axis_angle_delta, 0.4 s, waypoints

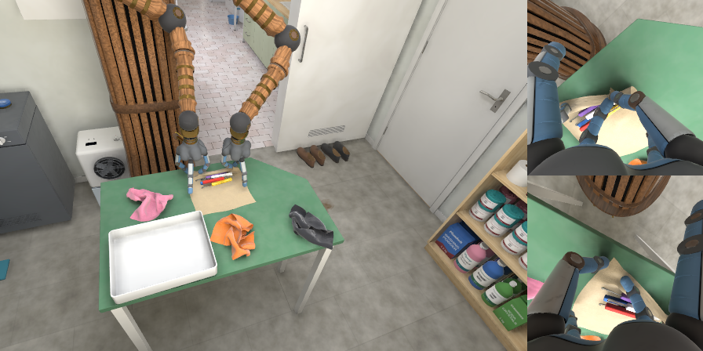R 353 137 858, 0 0 -100, 28 96 0, 38, tips 0 -29 179, 143 0 160, 0 29 178, -146 0 157. L 402 320 902, -21 0 -98, -14 99 3, 0, tips 0 1 176, 116 0 177, 0 -18 177, -116 0 177. Base. Camera 1378 15 1860, -64 30 -70, 34 94 9

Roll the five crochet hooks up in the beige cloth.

right position: 0.0 0.1 -0.2; gripper: 2.4; thumb: 0.0 0.9 0.0; index: 0.3 0.0 -0.3; middle: 0.0 -0.7 0.0; ring: 0.0 0.0 0.0
left position: 0.0 0.0 0.0; thumb: 0.0 -1.1 -0.8; index: 0.1 0.0 0.0; middle: 0.0 1.8 -1.0; ring: 0.0 0.0 0.0
